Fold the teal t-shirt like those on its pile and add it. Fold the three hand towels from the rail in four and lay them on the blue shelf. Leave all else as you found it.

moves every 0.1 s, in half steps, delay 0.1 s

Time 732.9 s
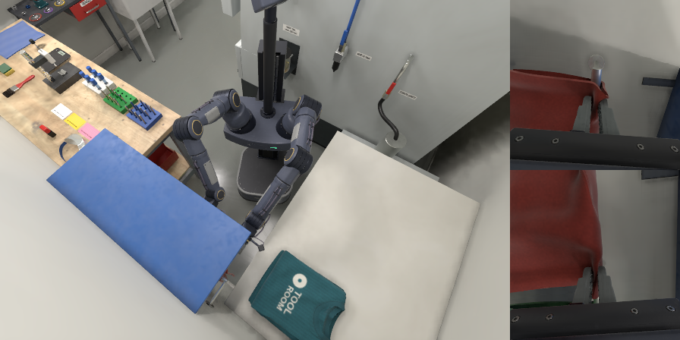C566 R428751286458500409500400500008e435690386 L464751261442500418499400500010e543710359

hold
R503498503 L503500505500500502497
L502498501500500502506
L502498501500500500506
hold
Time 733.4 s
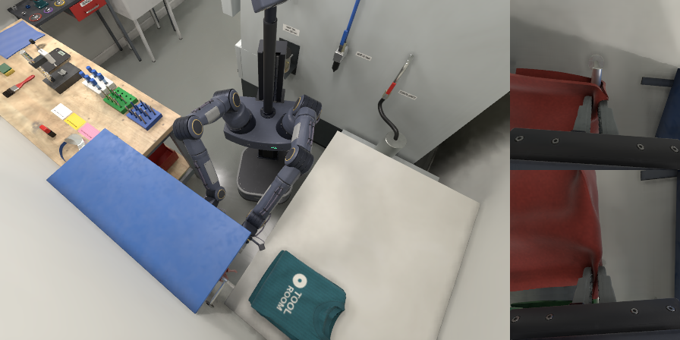C566 R429751287458500409500400500008e435690386 L465751261442500418500400500009e544710359

L501498504
hold
hold
hold
hold
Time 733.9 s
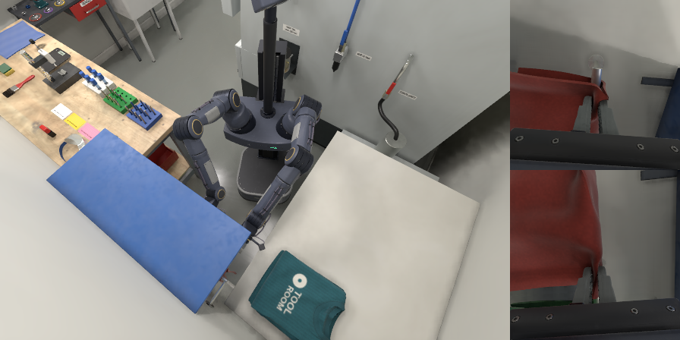C566 R429751287458500409500400500008e435690386 L465751261442500418500400500009e544709359

hold
hold
hold
hold
hold
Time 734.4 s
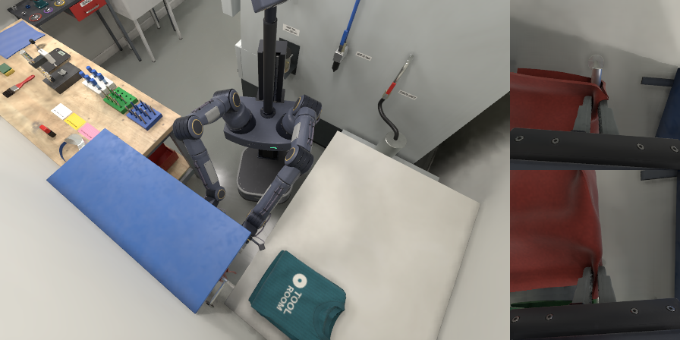C566 R429751287458500409500400500008e435690386 L465751261442500418500400500009e544710359

hold
R503496505500500500490 L503496505500500500490
R507496511 L507496511502500500500
R512494518502500500500 L512492518
R516492523 L518492523501500498500
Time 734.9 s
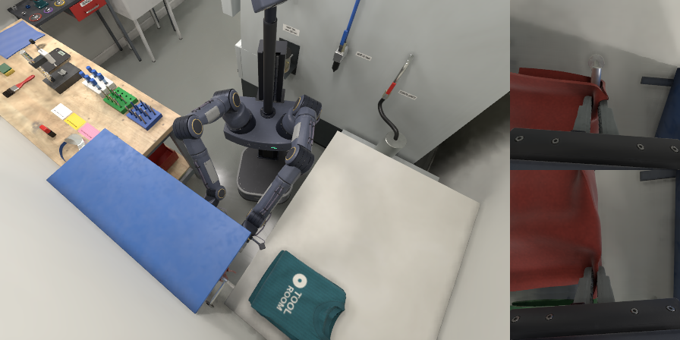C566 R429751288458500409500400500006e435689387 L465751262442501418500400499009e544708359

R521488530503500497500 L521490530503500497500
R525488535e499480515 L525488535505500497500
R528486539505502495500e500478516 L528486539505500497500
R528488541505500495500 L530488540505500497500
R530486542505500497500 L530488542505500497500
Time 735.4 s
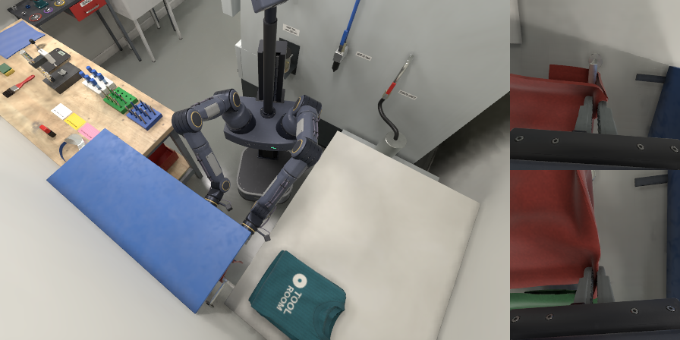C566 R435748296457505410497400496006e436684390 L471748270442505418497400496007e549699362

R531488544505500497500 L531488544505500495500
R530486542507500496500 L528486543507500494500
R530488542507500494500 L528486543507500494500
R530488542507500494500 L528486543507500494500
R531488544507500494500 L531488544507500494500
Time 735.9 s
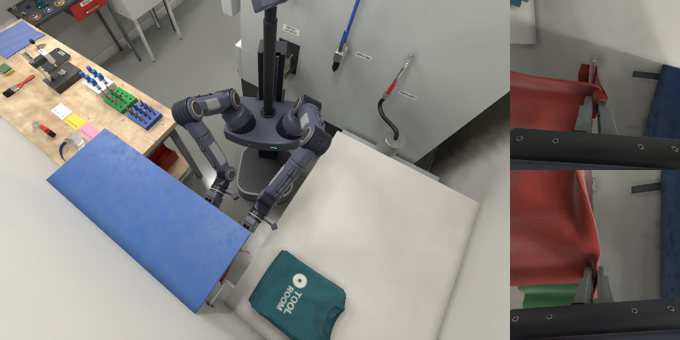C566 R443746306458512410493401490005e437676395 L479745281443512419493401490007e556687367

R531486544507500494500 L531488544509500494500e517456529
R530488542509502494500 L530488542509500494500
R530488540509502494500e501478522 L530488542509500494500
R532490542509500494500 L530490542509500494500
R529490545509500494500 L530488542509500494500
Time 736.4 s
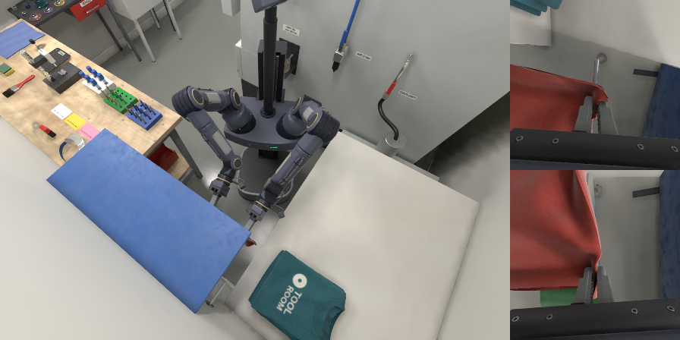C566 R450743317458521411488402483005e439670401 L486743292444521420488402483007e561676374

R528488543509500494500 L528488541511500493500
R528488539511500493500 L528490541511500493500
R527490537509500494500 L527490537509500494500
R524492531507500494500 L524492531507500494500
R519494526507500494500 L519492526507500494500
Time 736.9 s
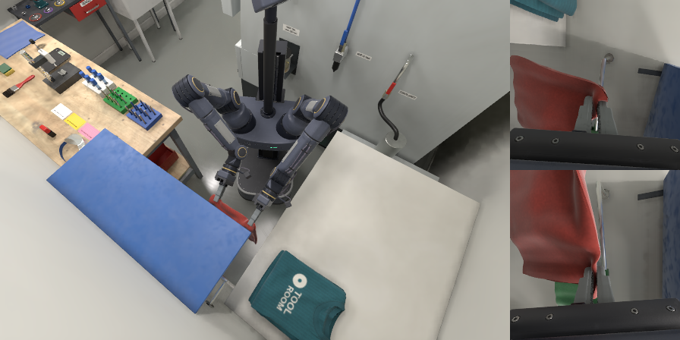C566 R457741327460530413483405475005e441664408 L493740302445530422483405475007e567667383

R513494520 L513494520
R509496514503500497500 L507496513503500497500
L503498505
hold
hold
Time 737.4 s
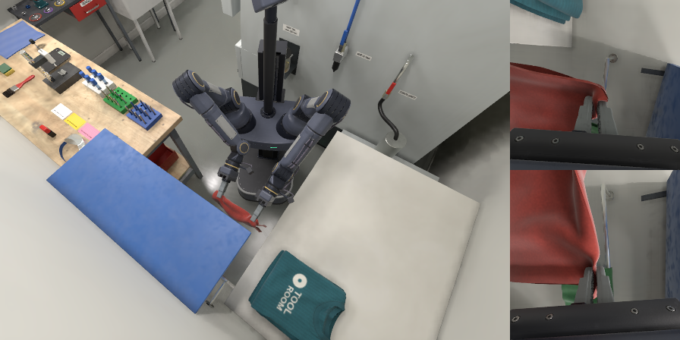C566 R460740330461534414480406472005e441661412 L496740305446534423480406472007e569664387

hold
hold
hold
hold
hold
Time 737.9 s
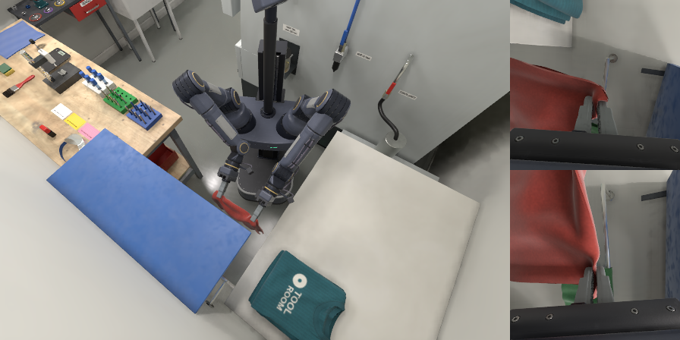C566 R460740330461534414480406472005e441661412 L496740305446534423480406472007e569664387

hold
hold
hold
hold
hold
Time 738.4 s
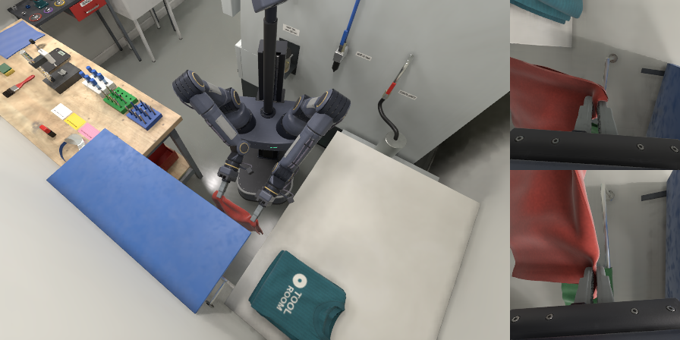C566 R460740330461534414480406472005e441661412 L496740305446534423480406472007e569664387

hold
hold
hold
hold
hold
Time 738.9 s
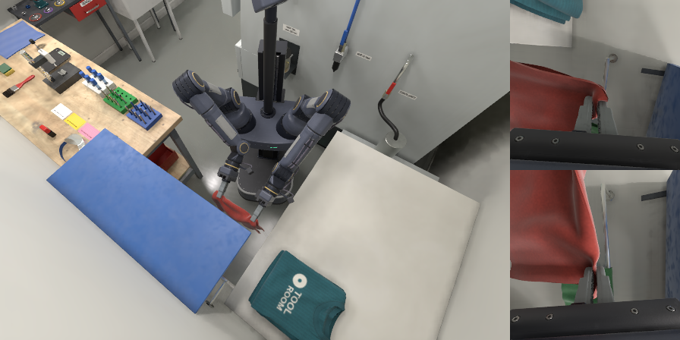C566 R460740330461534414480406472005e441661412 L496740305446534423480406472007e569664387

hold
hold
hold
hold
B496503505
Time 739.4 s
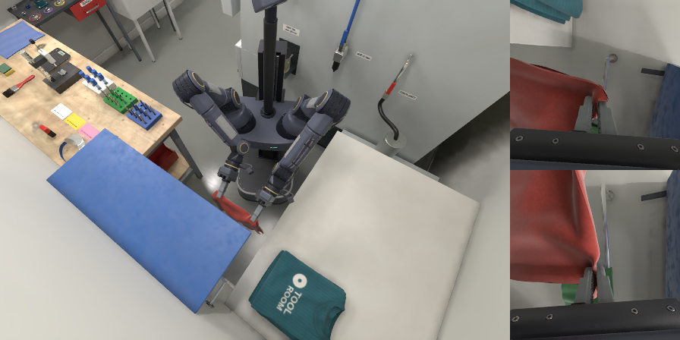C566 R460740330461534414480406472005e441661412 L496740305446534423480406472007e569664387

B487510519
B474520537
L510494508 B462528553
B455532561
B454532563
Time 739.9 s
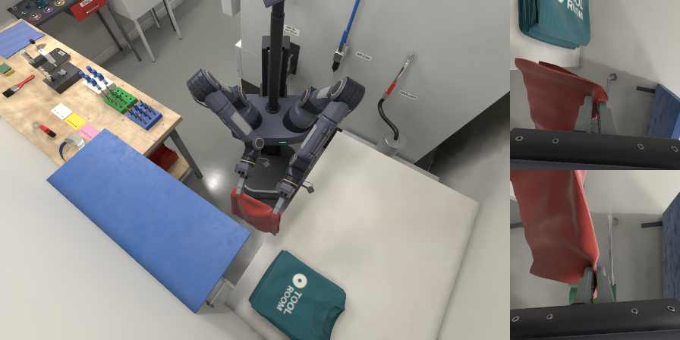C566 R486740335471534410484406470005e455661413 L525740314455534417484406470007e584664401

B458530558
B467524547
B478516532
hold
hold
